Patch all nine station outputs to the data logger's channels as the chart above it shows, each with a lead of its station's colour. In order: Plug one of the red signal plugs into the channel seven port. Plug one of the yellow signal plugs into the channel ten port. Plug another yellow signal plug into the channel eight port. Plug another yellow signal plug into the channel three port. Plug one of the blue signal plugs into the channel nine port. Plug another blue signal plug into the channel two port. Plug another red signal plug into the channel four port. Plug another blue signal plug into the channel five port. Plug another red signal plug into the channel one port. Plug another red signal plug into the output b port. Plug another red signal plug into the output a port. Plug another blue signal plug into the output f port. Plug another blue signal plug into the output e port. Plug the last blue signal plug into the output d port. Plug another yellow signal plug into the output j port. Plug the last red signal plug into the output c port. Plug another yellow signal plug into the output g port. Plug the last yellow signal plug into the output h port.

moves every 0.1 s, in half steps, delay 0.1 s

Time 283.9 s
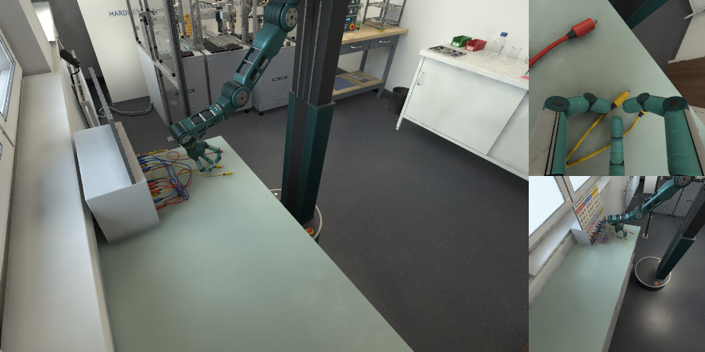C540 R449690497558581510555470422020t500481636i516509637m484509636e473617517

R511516501t500505500i496497500m504498500
R506514501
Rt500504501i495497500m503498501
Rt500503501i495497500m503498501
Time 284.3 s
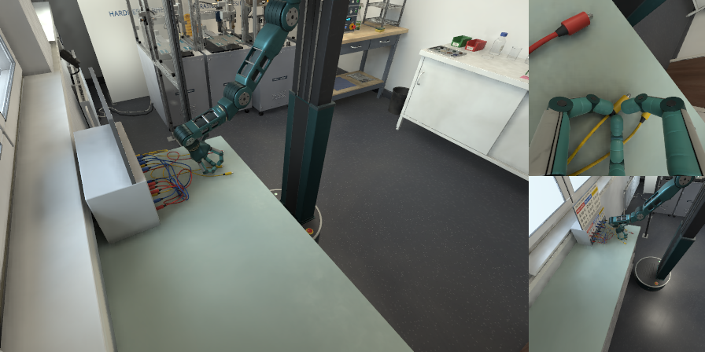C540 R451692497557581509555471422012t500486636i513507637m487507635e474618517

R505506503t500499501i499500500m503498501
R505500503t500502499i497498498m502499499
R503496502t500503497i495497496m504498497
R501490503t500505497i495497497
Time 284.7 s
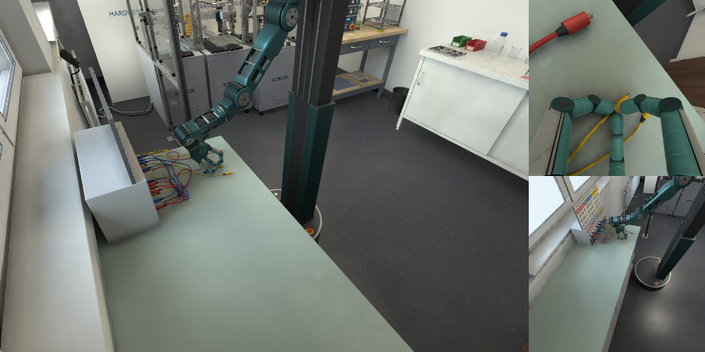C540 R451692497558581509555470422010t500486637i512507637m489506637e475618518

R497484501i496498498m504498497
R497482501i497498499m505497497
R496480500t500504498i496498498m506497496
R496480500t500505497i495497497m506496496
